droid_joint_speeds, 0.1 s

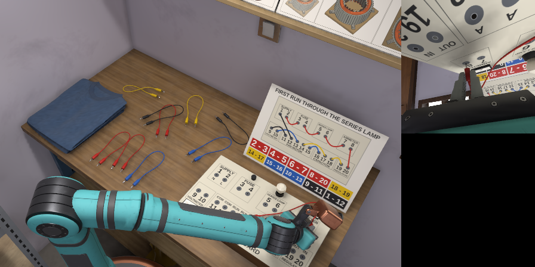R joints 84 -6 117 48 37 -68, 225 -637 91, 51 -55 -67, 73 68 0, 11. Camera -350 -359 1153, 66 6 -75, 9 -100 -1

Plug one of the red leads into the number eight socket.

[0.00, 0.01, 0.05, 0.05, -0.04, -0.07, 0.93]
